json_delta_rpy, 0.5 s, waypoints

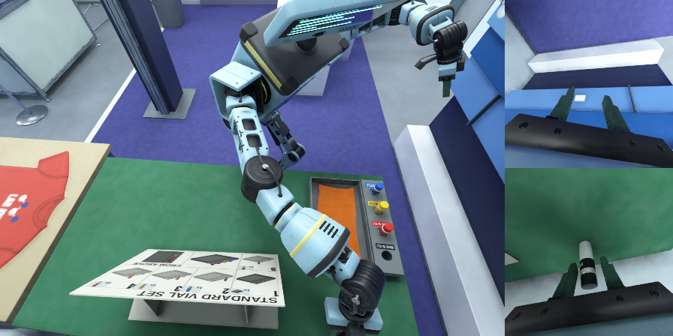R 713 -557 55, 28 -37 -88, 79 61 0, 42. L 563 393 148, 46 12 -88, -26 97 0, 52. Base. Camera 553 -662 760, -41 38 -83, 72 69 -4

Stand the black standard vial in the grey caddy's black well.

{"right": {"position": {"x": 0.2, "y": -0.7, "z": 0.0}, "rotation": {"roll": -0.1, "pitch": -0.1, "yaw": -0.5}, "grip": 0.15}, "left": {"position": {"x": -0.9, "y": -0.2, "z": -0.1}, "rotation": {"roll": 0.2, "pitch": -0.1, "yaw": 0.0}}, "base": {"forward": 0.4, "left": 0.3, "turn_left": 0.0}}
